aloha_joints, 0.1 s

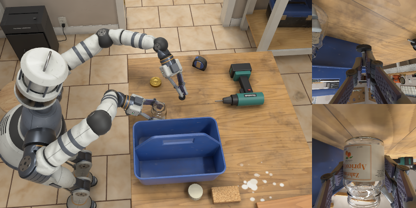R joints 140 -15 57 96 -122 -83 129, 510 62 56, 90 -16 -41, 17 99 0, 69. L joints 125 36 83 64 -51 -56 -41, 618 117 130, 38 -66 -65, 87 49 1, 6. Torso joints 392. Camera 446 -672 1229, 4 56 -83, 100 -7 0
[2.177, 0.627, 1.448, 1.115, -0.887, -0.973, -0.707, 0.05, 2.446, -0.266, 1.000, 1.679, -2.130, -1.445, 2.258, 0.58, 0.392]

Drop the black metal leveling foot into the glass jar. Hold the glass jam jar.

[2.190, 0.647, 1.521, 1.164, -0.789, -1.125, -0.829, 0.00, 2.407, -0.266, 1.006, 1.669, -2.147, -1.477, 2.262, 0.46, 0.393]
